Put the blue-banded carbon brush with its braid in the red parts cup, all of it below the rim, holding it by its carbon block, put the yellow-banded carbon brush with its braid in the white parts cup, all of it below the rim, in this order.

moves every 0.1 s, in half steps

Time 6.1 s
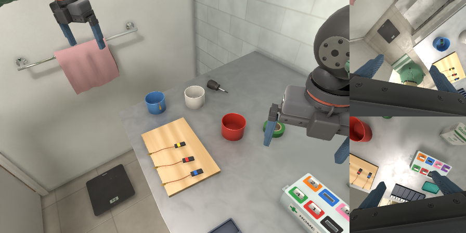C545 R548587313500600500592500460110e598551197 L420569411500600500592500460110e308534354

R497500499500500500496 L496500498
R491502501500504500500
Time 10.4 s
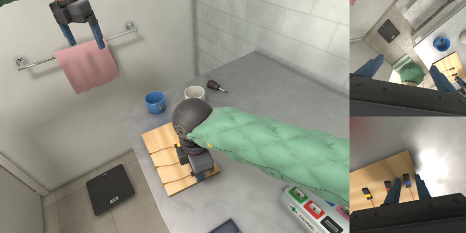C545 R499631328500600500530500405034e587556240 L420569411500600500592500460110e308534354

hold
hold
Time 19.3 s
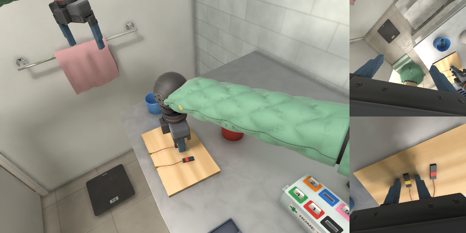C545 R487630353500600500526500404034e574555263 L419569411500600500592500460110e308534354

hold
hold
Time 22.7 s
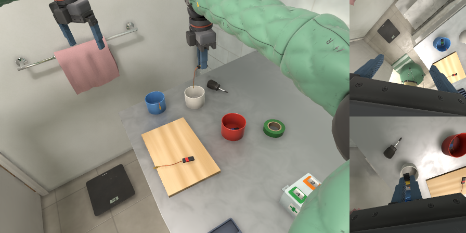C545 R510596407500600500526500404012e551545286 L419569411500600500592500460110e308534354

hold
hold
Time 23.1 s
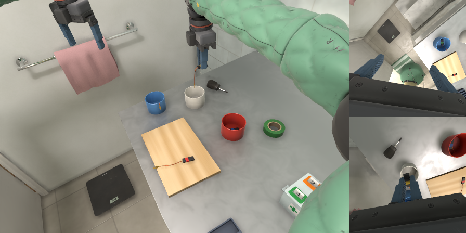C545 R510596407500600500526500404012e551545286 L419569411500600500592500460110e308534354

R503518498
R506538498
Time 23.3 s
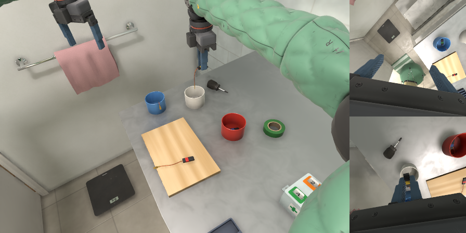C545 R511598407500600499526499404012e551545286 L419569411500600500592500460110e308534354

R509560499
R509570499
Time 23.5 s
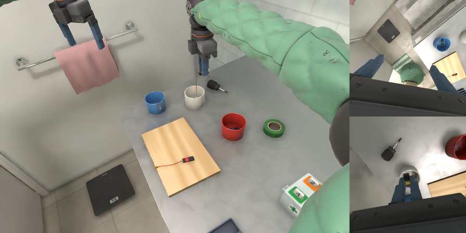C545 R511605407500600499526499404012e552548286 L419569411500600500592500460110e308534354

R497568495
R480558491
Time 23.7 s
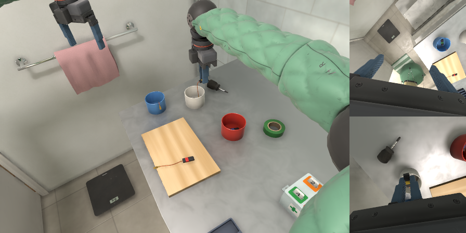C545 R511612407500600499526499404012e553552286 L420569411500600500592500460110e308534354

R464542488
R457536485
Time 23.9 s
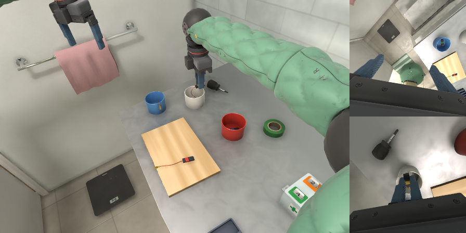C545 R506616406500600500526500404012e553554287 L419569411500600500592500460110e307534354

R469542489
R486552493e486528516
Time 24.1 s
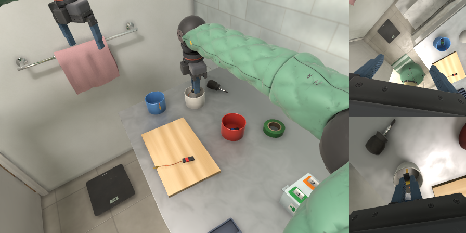C545 R503621405500600500526499404012e552556287 L419569411500600500592500460110e307534354

R500554496501502502500e490528514
R503546498
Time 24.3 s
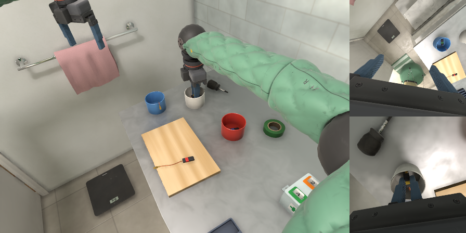C545 R503627405500600500526500403012e552558288 L419569411500600500592500460110e308534354

R503536498
R501528497500500500510
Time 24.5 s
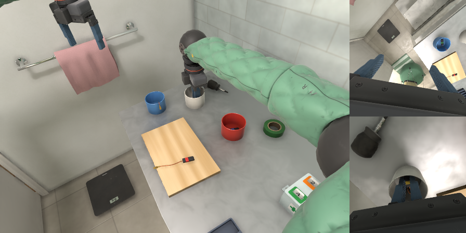C545 R503630405500600500526500403012e553560288 L420569411500600500592500460110e308534354

R501516497500500500509
R501504497
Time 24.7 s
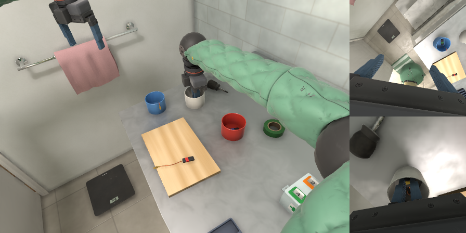C545 R503631405500600500526500403021e553561288 L419569411500600500592500460110e307534354

hold
hold
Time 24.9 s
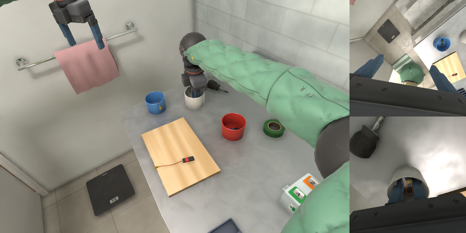C545 R503631405500600500526500403021e553561288 L419569411500600500592500460110e307534354

hold
hold
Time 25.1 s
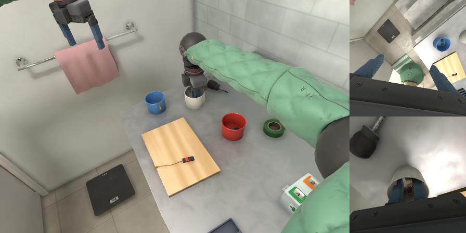C545 R503631405500600500526500403021e553561288 L419569411500600500592500460110e308534354

hold
hold
